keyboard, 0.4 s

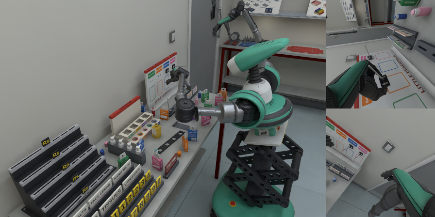R 401 438 1740, 0 100 0, -85 0 52, 96, tips 15 -12 123, 21 106 124, 4 106 125, -13 107 122, -28 104 102. L 19 672 1508, -71 56 42, -50 0 -86, 18, tips 15 -25 124, 14 -69 125, 7 -46 63, -10 -43 56, -22 -42 50. Base. Camera 1675, -2 51 86, 100 3 0

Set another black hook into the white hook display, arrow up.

L> a24 r19 w28 i6 j11 x16
